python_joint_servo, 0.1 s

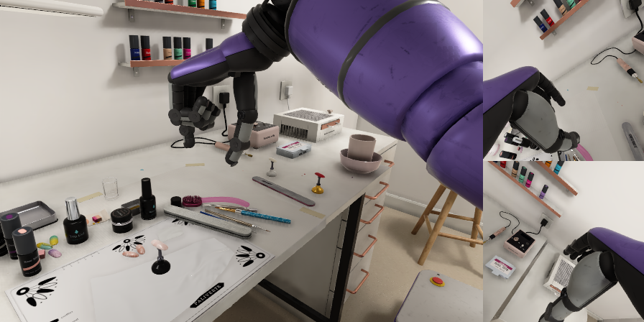R joints 103 11 -85 110 62 -99 95, 659 70 300, 0 0 -100, 100 0 0, 168, tips 26 -18 216, 37 182 218, 7 183 219, -22 184 213, -49 181 180. L joints 8 54 4 123 35 -79 34, 691 613 107, 12 5 -99, -97 -19 -13, 54, tips 26 -26 217, 27 -137 219, 11 -76 130, -17 -71 116, -37 -69 104. Torso joints 406. Camera 234 1041 314, 61 -71 -36, -75 -66 4
right.servo_j([1.789, 0.197, -1.478, 1.918, 1.090, -1.721, 1.662])
right.gripper.move(0.168)
right.move_thumb(0.026, -0.018, 0.216)
right.move_index(0.037, 0.182, 0.218)
right.move_middle(0.007, 0.183, 0.219)
right.move_ring(-0.022, 0.184, 0.213)
right.move_little(-0.049, 0.181, 0.180)
left.servo_j([0.145, 0.941, 0.078, 2.155, 0.619, -1.382, 0.587])
left.gripper.move(0.054)
left.move_thumb(0.026, -0.026, 0.217)
left.move_index(0.027, -0.137, 0.219)
left.move_middle(0.011, -0.076, 0.130)
left.move_ring(-0.017, -0.071, 0.116)
left.move_little(-0.037, -0.069, 0.104)
torso.move(0.406)

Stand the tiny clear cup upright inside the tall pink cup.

right.servo_j([1.789, 0.196, -1.478, 1.917, 1.091, -1.721, 1.661])
left.servo_j([0.183, 0.907, 0.056, 2.098, 0.489, -1.418, 0.678])
left.move_ring(-0.017, -0.071, 0.115)
